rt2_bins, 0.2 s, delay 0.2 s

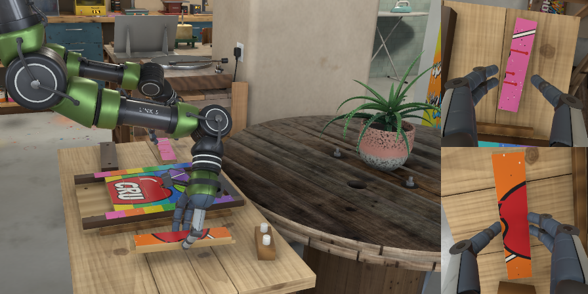R 414 -310 831, -30 6 -95, 9 100 4, 38, tips 0 -27 144, 12 28 147, -12 28 146. L 517 251 844, -4 39 -92, 100 2 -3, 53, tips 0 36 146, 12 -34 147, -12 -34 147. Base. Camera 172 -1131 1356, 34 87 -36, 94 -35 3

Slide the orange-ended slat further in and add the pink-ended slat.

0 103 160 129 140 119 89 209 128 128 128 128 128 128 128 128 128 128 128 128 128 128 128 149 128 128 128 128 128 128 128 128 128 128 128 128
